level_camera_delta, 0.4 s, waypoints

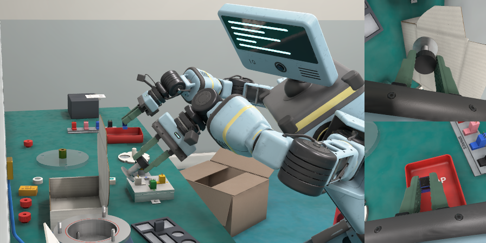R -177 584 2043, -77 62 -12, -16 0 99, 15. L -77 496 1374, -75 65 -12, -66 -74 12, 29. Base. Camera 659, 1 27 96, 100 -3 0

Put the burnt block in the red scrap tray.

R496512504500500500495 L500500500500500500471
